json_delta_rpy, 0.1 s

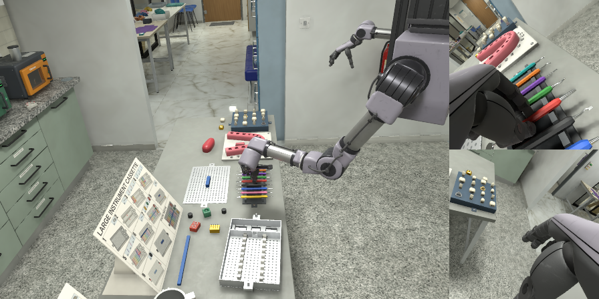R 488 -630 332, 0 0 -100, 100 0 0, 96, tips 15 -12 123, 26 105 124, 5 106 125, -16 106 122, -40 102 103. L 569 171 29, 6 -8 -99, -53 84 -10, 6, tips 15 -37 124, 21 -58 125, 5 -57 125, -11 -40 62, -27 -38 57. Base. Camera -135 1263 946, 53 -68 -50, -81 -58 -8

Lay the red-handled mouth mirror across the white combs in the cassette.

{"left": {"position": {"x": 0.0, "y": 0.0, "z": 0.6}, "grip": 0.00, "ring": {"ring_x": 0.0, "ring_y": 0.0, "ring_z": -1.2}}}
